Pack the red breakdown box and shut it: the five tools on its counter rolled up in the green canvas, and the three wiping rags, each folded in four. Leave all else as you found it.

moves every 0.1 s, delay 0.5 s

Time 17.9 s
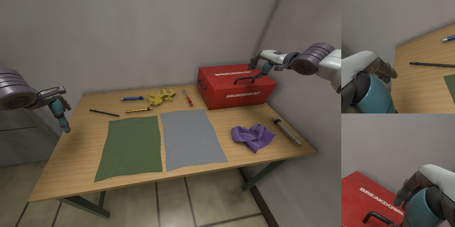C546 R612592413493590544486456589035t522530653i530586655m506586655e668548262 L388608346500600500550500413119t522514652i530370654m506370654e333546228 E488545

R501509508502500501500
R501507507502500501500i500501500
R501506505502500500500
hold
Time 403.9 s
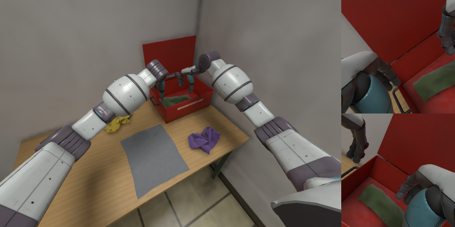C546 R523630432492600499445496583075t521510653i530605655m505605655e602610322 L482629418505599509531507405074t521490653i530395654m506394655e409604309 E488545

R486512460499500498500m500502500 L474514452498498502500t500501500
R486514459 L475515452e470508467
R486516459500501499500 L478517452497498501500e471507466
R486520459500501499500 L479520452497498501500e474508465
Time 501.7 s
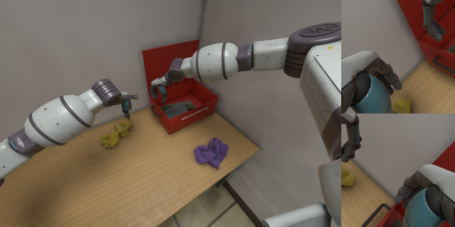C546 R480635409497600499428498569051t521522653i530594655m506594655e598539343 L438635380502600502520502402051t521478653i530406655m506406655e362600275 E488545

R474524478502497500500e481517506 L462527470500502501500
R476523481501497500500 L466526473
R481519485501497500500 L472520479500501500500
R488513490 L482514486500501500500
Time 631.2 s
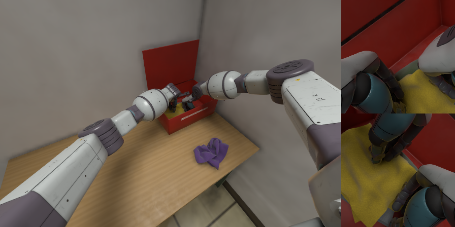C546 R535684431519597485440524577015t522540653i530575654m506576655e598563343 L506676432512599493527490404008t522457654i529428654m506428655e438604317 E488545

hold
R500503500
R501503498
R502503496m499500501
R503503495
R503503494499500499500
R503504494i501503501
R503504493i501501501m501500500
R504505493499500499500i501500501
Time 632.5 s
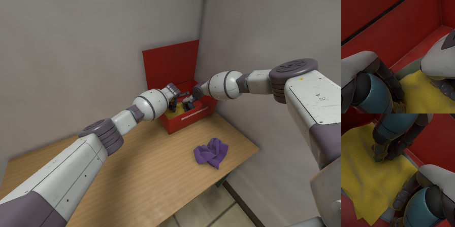C546 R536684429519597485440524577018t522540653i530580655m505576655e599562342 L506676432512599493527490404008t522457654i530428654m506428654e438604317 E488545

R502505498i500496499
hold
Ri500497499 Lm499498501
hold
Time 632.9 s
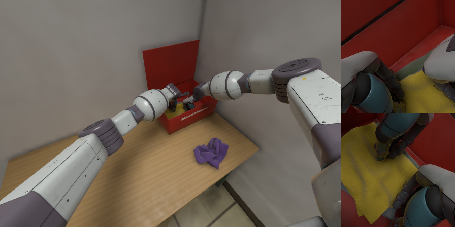C546 R537684428519597484441524577018t522540653i530580656m506576655e601562341 L506676432512599493527490404008t522457654i530428654m506428654e439604317 E488545

Ri500498499
hold
Lm500499500
hold
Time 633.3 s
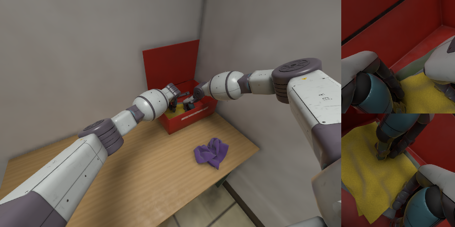C546 R537684427519597484441525577017t522540653i530578655m506576655e601562341 L506676431512599493527490404008t522457654i530428654m507428655e439604317 E488545

L500499500i500499500m500497500
L501496500
Ri501501501 L501492501t499503500i500496501m500494501
L502488502t499504499i500496500m500496500
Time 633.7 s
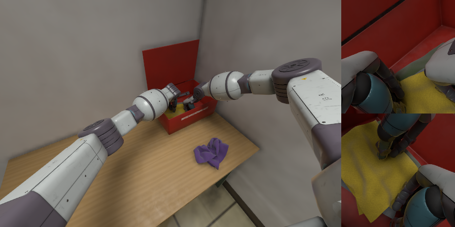C546 R538685427519597483441525576015t522540653i530575654m506576655e601562341 L506676431512599493527490404008t522457654i530428654m506428655e438604317 E488545

L502486504t500503500m500499500e499491505
Ri500502500 L502485506500499500500t500505500i500495500m500497500
L502486508501498501500t500503500i500497500m500499500e503487507
Re497497501 L503488509501498501500t500505500i500495500m500496500e505484508
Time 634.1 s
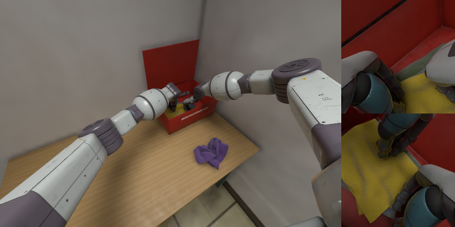C546 R538685427520597483441525576015t522540653i530575654m506576655e601562341 L506675431512599493527490404010t522457654i530427654m506425655e438603317 E488545

Ri500502501 L503490509501498502500t500502500i500498500m500499500e505481509
Ri500503501 L502492508501498501500t500504500i500496500m500495500e505483507
L501496505501499501500t500507500i500493500m500493500e504490504
L500497503t500509500i500491500m500491500e502495502
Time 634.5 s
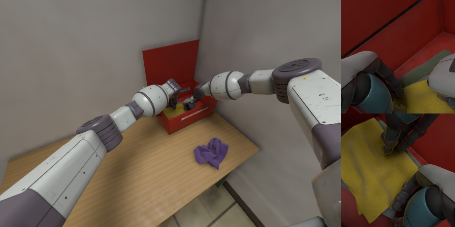C546 R538684427520597483441525576015t522540653i530575654m506576655e601562341 L506669433512599493528490404020t521462653i530422654m506421655e438600318 E488545

hold
hold
Ri500503501
hold
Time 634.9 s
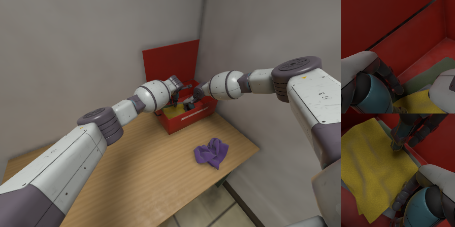C546 R538684427520597483441525576015t522540653i530575654m506576655e600561341 L508665436511599495531492405028t521466653i530418654m506417655e440594322 E488545

hold
hold
Ri500504502
L499501501
Ri500504501
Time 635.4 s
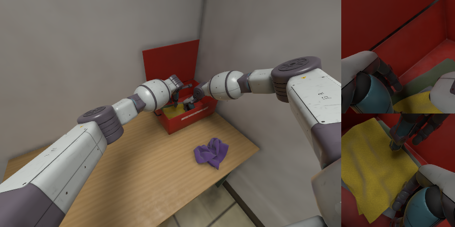C546 R538684427520597483441525576016t522540653i530575654m506576655e600561342 L508665437510599496530493405044t521474653i530410654m506410655e440593322 E488545

hold
L500501501
Ri500504501
hold
Ri500505501
L501503501500500501500
L501506501501500501500i500501500e503497502
L502509501501500502500e504497502
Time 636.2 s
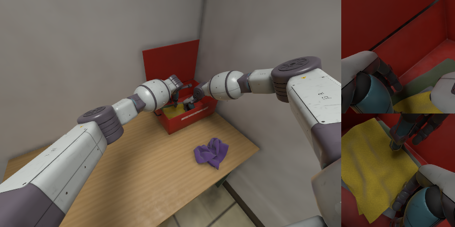C546 R538684427520597483441525576016t522540653i530576655m506576655e600561342 L507665437510599496530493405044t521474653i530410654m506410655e440593322 E488545

L501510501501499503500
L502513501501500503500
L502513501502500502500
L501512501501500502500
L501512501501500502500
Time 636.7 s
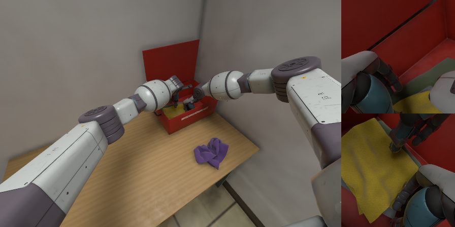C546 R538685427520597483441525576016t522540653i529576654m506576655e600561342 L507666437509600496531494405044t521474653i530410654m506410655e441592322 E488545

L500510501501500502500
Ri501505502 L501509500
hold
Ri501504501
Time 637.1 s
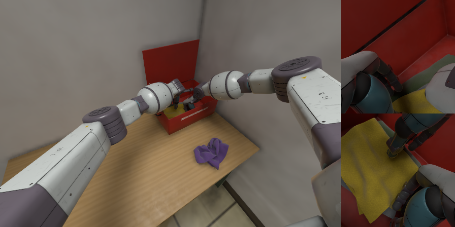C546 R538684426520597483440525576016t522540653i529576654m506576655e600561341 L508671437506600498531497405043t521474653i530410654m506410655e444593322 E488545

hold
hold
hold
hold
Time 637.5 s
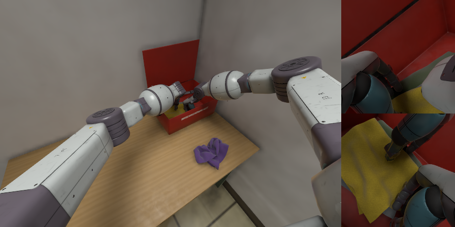C546 R538684427520597483441525576016t522540653i530576655m506576655e600561342 L508674438504600500531498405043t521474653i530410654m506411654e446594322 E488545

Ri500504501
hold
Lm500498502
Lm500497502
hold
R500503500
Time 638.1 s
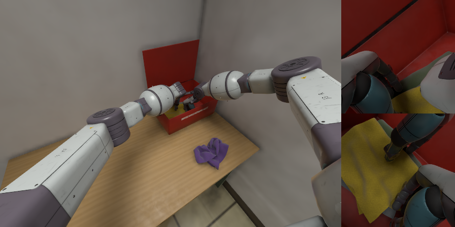C546 R538684427520597483441525576016t522540653i530576655m506576655e600561342 L508674438503600500531499405043t521474653i530410654m506411654e447594322 E488545

hold
Lm500496501
hold
hold
Lm500496502
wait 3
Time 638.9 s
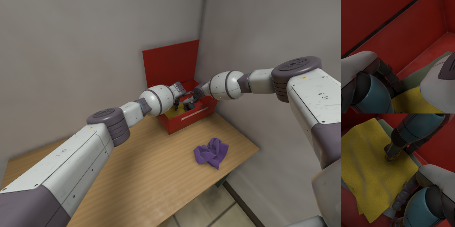C546 R538684427520597483441525576016t522540653i530576655m506576655e600561342 L508674438503600500531499405043t521474653i530410654m506411654e447594322 E488545

Lm499497501
hold
hold
hold
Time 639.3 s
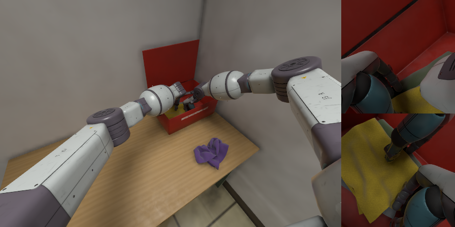C546 R538684427520597483441525576016t522540653i530576655m506576655e600561342 L508674438503600500531499405043t521474653i530410654m506410655e447594322 E488545

hold
hold
Lm500496501
hold
hold
Ri500503501
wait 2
Lm500497502
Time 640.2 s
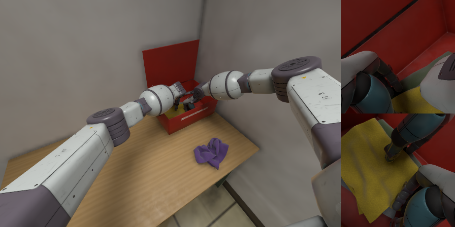C546 R538684427520597483441525576016t522540653i530576655m506576655e600561342 L508674438503600500531499405043t521474653i530410654m506410654e447594322 E488545

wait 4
L499503501m500497501
L500501501499501499500
L501499501500503498500
Ri501504501 L501497501500505498500
L502497501500506498500
L503498501500506498500
L504501501499506498500m500502499
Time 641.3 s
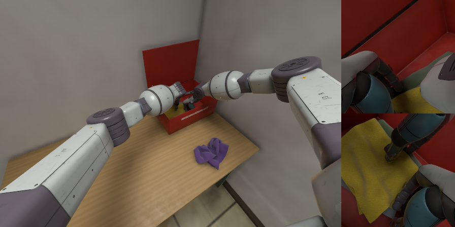C546 R538684427520597483441525576016t522540653i530576655m506576655e600561342 L508673438503600500531499405043t521474653i530410654m506410655e447594322 E488545

Ri500504501 L504502501499506499500
L503502501499505499500m500502499
L502502501499504499500
hold
